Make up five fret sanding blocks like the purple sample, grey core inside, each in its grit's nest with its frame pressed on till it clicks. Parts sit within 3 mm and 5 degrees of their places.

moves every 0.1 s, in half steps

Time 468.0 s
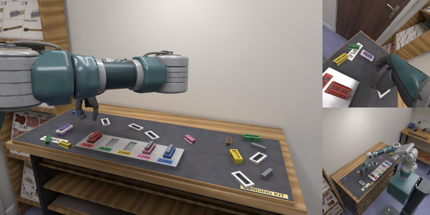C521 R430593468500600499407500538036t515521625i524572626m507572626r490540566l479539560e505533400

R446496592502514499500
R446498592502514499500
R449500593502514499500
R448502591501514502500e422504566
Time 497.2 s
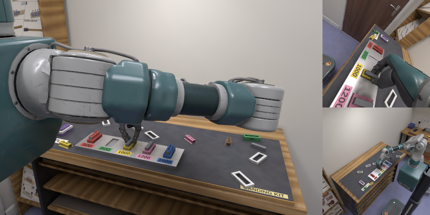C521 R476601434497600500408497540011t515531625i524556626m507557626r490542558l478541552e551542365

Rt501498500i500502500m500503500
R497494500t501497500i500503500m500504500
R496476501502500496500t500493500i500511500m500508500r500499502l500499502
R493462501502498493500t500489499i499515499m500513500r500497504l501498503
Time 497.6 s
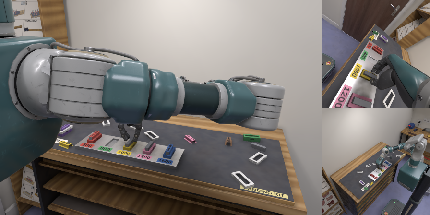C521 R476598435499600501408499540022t515526625i524563626m507563625r490541559l478541553e551542365

R482466499501490494500t500492499r500498506l500498506
R467480501500480497500t500497500
R446490503499464498500i500502500r500501503e477498557
R426494504499450498500t500501500r500500502l501500502
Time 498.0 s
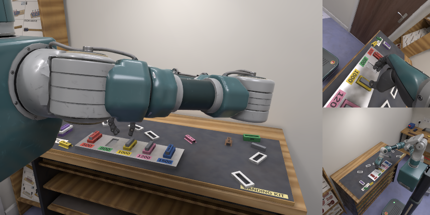C521 R468594435501600500402500522036t515521625i523572625m507572626r490540564l478539558e549540372

R410494503500442500500r500500502
R406496501500438500500
R403496501500436500500
R404498503500434500500
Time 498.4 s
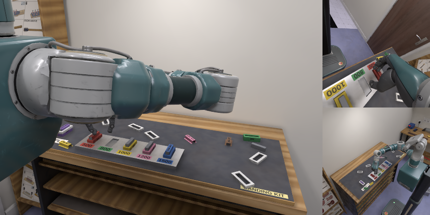C521 R449593436500600501403500477036t515521624i524572625m507572626r490540566l479539559e536543391

R404500503500434500500e409504591
R404502503499436498500
R404502503499436498500
R406504501500438500500
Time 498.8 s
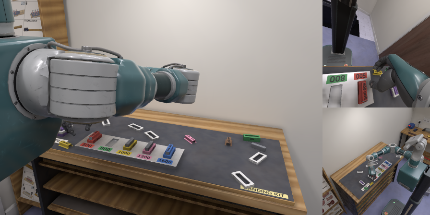C521 R430594437500600500424500435036t515521624i524572625m507572626r490540566l479539559e515544410

R413504501500442500500
R426506501500450500500
R446508500502464499500
R468512498502478499500e453496515
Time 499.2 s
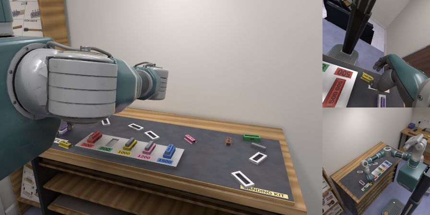C521 R416595437501600500449500414036t515521624i524572625m507572626r490540566l479539559e495545418

R486508499
hold
R500500500500500500500
R499500498
